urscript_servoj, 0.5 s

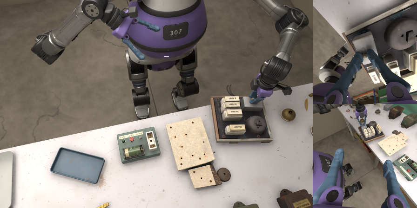R joints 45 56 -9 144 -83 81 34, 338 -161 314, 37 71 -60, 72 -63 -30, 100. L joints 67 38 -62 91 -109 103 116, 534 237 93, 0 0 -100, 94 -35 0, 12. Torso joints 249. Camera 894 -275 957, -44 12 -89, 23 97 1
servoj([0.7930, 0.9730, -0.1619, 2.5106, -1.4404, 1.4163, 0.5970]) # right
rq_move(0) # right
servoj([1.1638, 0.6656, -1.0808, 1.5859, -1.8943, 1.7893, 2.0188]) # left
rq_move(225) # left
set_torso([0.249])

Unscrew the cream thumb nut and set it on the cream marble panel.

servoj([0.7918, 0.9738, -0.1602, 2.5120, -1.4398, 1.4158, 0.5973]) # right
servoj([1.1140, 0.6374, -0.9963, 1.5835, -1.9459, 1.8456, 2.9073]) # left
rq_move(255) # left
